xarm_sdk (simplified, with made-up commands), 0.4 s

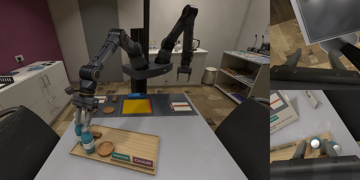R 478 -768 194, 24 -39 -89, -86 -51 -1, 48. L 364 95 133, -1 0 -100, -82 -57 1, 76. Base. Camera 982 -809 581, -74 49 -46, 56 83 -3
right.set_servo_cartesian([478.0, -768.2, 194.4, -179.6, -26.9, -59.4])
right.set_gripper_position(370)
left.set_servo_cartesian([363.7, 94.9, 132.7, 179.6, 0.1, -54.9])
left.set_gripper_position(587)
base.move(0.0, 0.0, 0.0)

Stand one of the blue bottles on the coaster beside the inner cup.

right.set_servo_cartesian([478.1, -769.2, 167.4, -179.6, -27.0, -59.5])
left.set_servo_cartesian([363.8, 94.8, 132.6, 179.6, 0.0, -54.9])
